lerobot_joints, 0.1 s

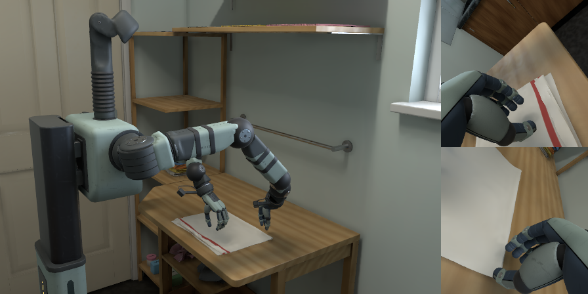R joints 104 9 -3 69 -39 -22 -60, 574 -157 63, 0 -1 -100, 34 94 -1, 26, tips 13 20 104, 17 58 105, 3 59 105, -10 60 102. L joints 62 18 104 102 59 26 -97, 404 -78 73, 0 1 -100, -32 95 1, 26, tips 13 -21 104, 18 -58 105, 3 -60 105, -10 -60 102. Torso joints 735. Base. Camera -378 -1246 726, 55 80 -25, 83 -56 1
{"right_j1.pos": 104.5, "right_j2.pos": 9.3, "right_j3.pos": -2.6, "right_j4.pos": 68.7, "right_j5.pos": -39.0, "right_j6.pos": -22.1, "right_j7.pos": -60.3, "right_grip.pos": 32, "right_thumb_x.pos": 12.8, "right_thumb_y.pos": 20.4, "right_thumb_z.pos": 104.0, "right_index_x.pos": 17.5, "right_index_y.pos": 58.3, "right_index_z.pos": 105.2, "right_middle_x.pos": 3.3, "right_middle_y.pos": 59.5, "right_middle_z.pos": 104.9, "right_ring_x.pos": -10.5, "right_ring_y.pos": 59.6, "right_ring_z.pos": 102.2, "left_j1.pos": 62.1, "left_j2.pos": 18.0, "left_j3.pos": 103.7, "left_j4.pos": 101.7, "left_j5.pos": 59.2, "left_j6.pos": 26.5, "left_j7.pos": -97.2, "left_grip.pos": 32, "left_thumb_x.pos": 12.9, "left_thumb_y.pos": -20.6, "left_thumb_z.pos": 104.3, "left_index_x.pos": 17.6, "left_index_y.pos": -58.3, "left_index_z.pos": 105.3, "left_middle_x.pos": 3.5, "left_middle_y.pos": -59.6, "left_middle_z.pos": 105.0, "left_ring_x.pos": -10.3, "left_ring_y.pos": -59.8, "left_ring_z.pos": 102.1, "t1.pos": 735.5, "forward.pos": 0.0, "left.pos": 0.0, "turn_left.pos": 0.0}

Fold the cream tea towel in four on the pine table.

{"right_j1.pos": 101.7, "right_j2.pos": 9.7, "right_j3.pos": -1.9, "right_j4.pos": 63.8, "right_j5.pos": -40.4, "right_j6.pos": -25.6, "right_j7.pos": -61.0, "right_grip.pos": 34, "right_thumb_x.pos": 12.8, "right_thumb_y.pos": 19.6, "right_thumb_z.pos": 104.3, "right_index_x.pos": 17.5, "right_index_y.pos": 58.2, "right_index_z.pos": 105.0, "right_middle_x.pos": 3.3, "right_middle_y.pos": 59.8, "right_middle_z.pos": 104.9, "right_ring_x.pos": -10.5, "right_ring_y.pos": 59.5, "right_ring_z.pos": 102.2, "left_j1.pos": 61.5, "left_j2.pos": 14.5, "left_j3.pos": 103.4, "left_j4.pos": 97.0, "left_j5.pos": 58.3, "left_j6.pos": 24.7, "left_j7.pos": -102.5, "left_grip.pos": 34, "left_thumb_x.pos": 12.9, "left_thumb_y.pos": -19.5, "left_thumb_z.pos": 104.6, "left_index_x.pos": 17.6, "left_index_y.pos": -59.2, "left_index_z.pos": 105.3, "left_middle_x.pos": 3.4, "left_middle_y.pos": -59.3, "left_middle_z.pos": 105.0, "left_ring_x.pos": -10.3, "left_ring_y.pos": -59.7, "left_ring_z.pos": 102.1, "t1.pos": 736.4, "forward.pos": 0.0, "left.pos": 0.0, "turn_left.pos": 0.0}
